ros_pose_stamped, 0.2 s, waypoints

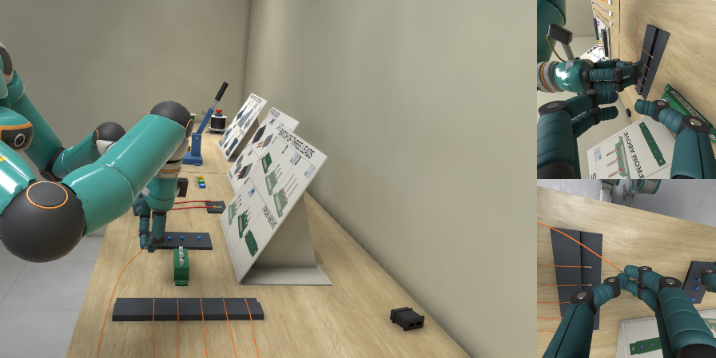R 416 -96 93, -9 24 -97, -17 95 26, 0, tips 0 -5 144, 12 5 146, -12 4 145. L 407 -17 147, 38 -84 -37, -2 40 -92, 19, tips 0 19 130, 12 -18 131, -12 -18 131. Base. Camera 421 -1020 435, 21 95 -22, 98 -19 9
right_pose: {position: {x: 0.4162, y: -0.0957, z: 0.0934}, orientation: {x: 0.088, y: -0.987, z: -0.127, w: 0.034}}
right_gripper: {position: 0.0000}
right_thumb: {thumb_x: 0.0000, thumb_y: -0.0049, thumb_z: 0.1441}
right_index: {index_x: 0.0115, index_y: 0.0052, index_z: 0.1460}
right_middle: {middle_x: -0.0115, middle_y: 0.0035, middle_z: 0.1452}
left_pose: {position: {x: 0.4065, y: -0.0167, z: 0.1467}, orientation: {x: -0.115, y: 0.821, z: -0.537, w: 0.159}}
left_gripper: {position: 0.0193}
left_thumb: {thumb_x: 0.0000, thumb_y: 0.0185, thumb_z: 0.1298}
left_index: {index_x: 0.0115, index_y: -0.0182, index_z: 0.1305}
left_middle: {middle_x: -0.0115, middle_y: -0.0176, middle_z: 0.1309}
base: {forward: 0.0000, left: 0.0000, turn_left: 0.000}

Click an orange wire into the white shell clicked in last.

right_pose: {position: {x: 0.4297, y: -0.0720, z: 0.1109}, orientation: {x: -0.044, y: -0.979, z: -0.183, w: 0.079}}
right_thumb: {thumb_x: 0.0000, thumb_y: 0.0009, thumb_z: 0.1413}
right_index: {index_x: 0.0115, index_y: -0.0004, index_z: 0.1437}
right_middle: {middle_x: -0.0115, middle_y: -0.0002, middle_z: 0.1435}
left_pose: {position: {x: 0.4114, y: -0.0281, z: 0.1437}, orientation: {x: -0.153, y: 0.783, z: -0.588, w: 0.132}}
left_gripper: {position: 0.0194}
left_thumb: {thumb_x: 0.0000, thumb_y: 0.0187, thumb_z: 0.1299}
left_index: {index_x: 0.0115, index_y: -0.0183, index_z: 0.1304}
left_middle: {middle_x: -0.0115, middle_y: -0.0177, middle_z: 0.1308}
base: {forward: 0.0000, left: 0.0001, turn_left: 0.000}
